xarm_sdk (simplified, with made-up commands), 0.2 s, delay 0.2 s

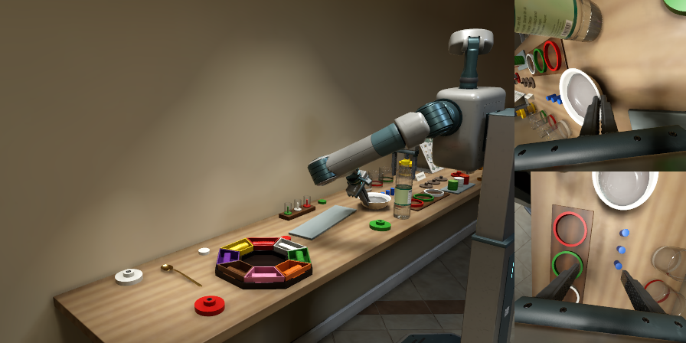R 464 -340 122, 0 0 -100, 100 0 0, 95. L 491 -41 42, 0 -62 -78, -1 78 -62, 5. Base. Camera -639 1829 764, 68 -68 -26, -71 -71 -1
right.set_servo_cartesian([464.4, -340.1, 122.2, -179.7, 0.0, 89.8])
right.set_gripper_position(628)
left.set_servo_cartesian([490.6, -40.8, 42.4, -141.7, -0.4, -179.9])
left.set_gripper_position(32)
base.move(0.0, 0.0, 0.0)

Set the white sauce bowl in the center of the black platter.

right.set_servo_cartesian([464.5, -340.0, 122.3, -179.7, 0.1, 89.8])
left.set_servo_cartesian([488.9, -29.0, 89.3, -141.8, -0.5, -179.6])
left.set_gripper_position(0)
base.move(0.1, -0.1, 0.0)
